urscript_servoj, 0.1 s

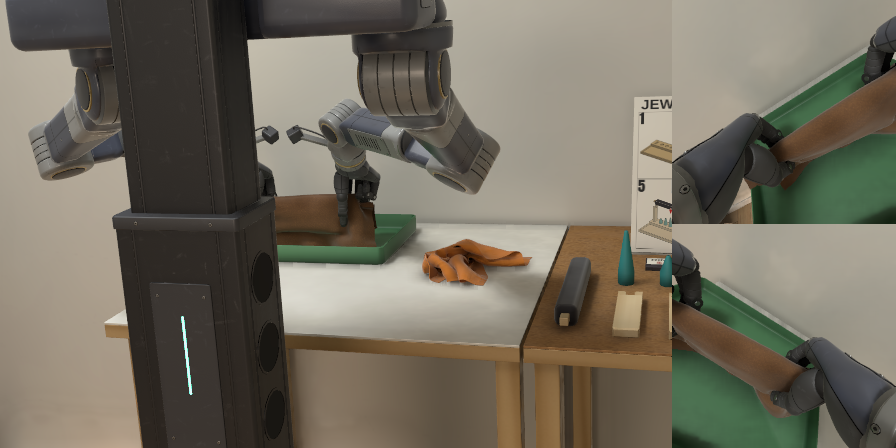R joints -1 60 -66 61 25 -67 61, 620 71 847, 2 14 -99, 100 1 2, 16, tips 15 24 125, 24 56 125, 4 55 127, -10 43 56, -22 42 51. L joints 51 67 -87 78 53 -51 35, 619 242 847, 2 -14 -99, -100 -1 -2, 0, tips 16 -35 124, 24 -52 126, 6 -48 123, -10 -44 56, -22 -42 51. Torso joints 548. Base. Camera -1115 -544 1281, 91 34 -24, 33 -94 -7
servoj([-0.0097, 1.0550, -1.1463, 1.0724, 0.4312, -1.1622, 1.0568]) # right
rq_move(212) # right
set_thumb([0.015, 0.024, 0.125]) # right
set_index([0.024, 0.056, 0.125]) # right
set_middle([0.004, 0.055, 0.127]) # right
set_ring([-0.010, 0.043, 0.056]) # right
set_little([-0.022, 0.042, 0.051]) # right
servoj([0.8876, 1.1733, -1.5202, 1.3654, 0.9216, -0.8931, 0.6167]) # left
rq_move(254) # left
set_thumb([0.016, -0.035, 0.124]) # left
set_index([0.024, -0.052, 0.126]) # left
set_middle([0.006, -0.048, 0.123]) # left
set_ring([-0.010, -0.044, 0.056]) # left
set_little([-0.022, -0.042, 0.051]) # left
set_torso([0.548])
set_base([0.000, 0.000, 0.0000])

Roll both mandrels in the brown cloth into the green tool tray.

servoj([-0.0086, 1.0229, -1.1476, 1.0834, 0.4718, -1.2014, 1.0492]) # right
rq_move(251) # right
set_thumb([0.017, 0.049, 0.118]) # right
set_index([0.022, 0.047, 0.122]) # right
set_middle([0.005, 0.042, 0.120]) # right
set_ring([-0.011, 0.044, 0.055]) # right
servoj([0.9074, 1.1607, -1.5542, 1.3782, 0.9610, -0.9346, 0.6095]) # left
rq_move(255) # left
set_thumb([0.017, -0.052, 0.118]) # left
set_index([0.021, -0.042, 0.122]) # left
set_middle([0.005, -0.043, 0.120]) # left
set_ring([-0.011, -0.043, 0.055]) # left
set_little([-0.021, -0.041, 0.051]) # left
set_torso([0.550])
set_base([0.000, 0.000, -0.0001])
